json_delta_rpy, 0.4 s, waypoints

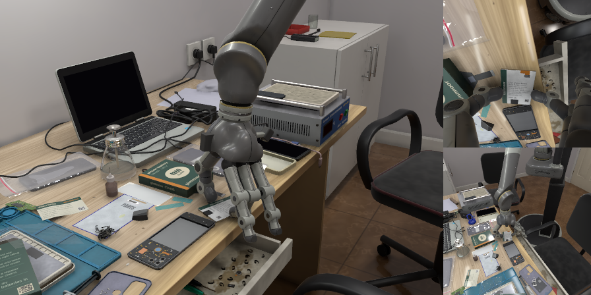R 155 621 9, -6 15 -99, -91 -41 -1, 51, tips 0 -38 162, 30 115 165, 0 36 162, -30 117 163. Camera -597 784 466, 90 -19 -40, -22 -98 -1

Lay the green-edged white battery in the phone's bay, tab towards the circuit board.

{"arm": {"position": {"x": -0.4, "y": -0.7, "z": 5.6}, "rotation": {"roll": -0.4, "pitch": 0.6, "yaw": -0.7}, "grip": 0.24, "thumb": {"thumb_x": 0.0, "thumb_y": -0.2, "thumb_z": 0.5}, "index": {"index_x": 0.0, "index_y": -5.0, "index_z": 4.0}, "middle": {"middle_x": 0.0, "middle_y": -4.5, "middle_z": -1.6}, "ring": {"ring_x": 0.0, "ring_y": -6.0, "ring_z": 4.0}}}
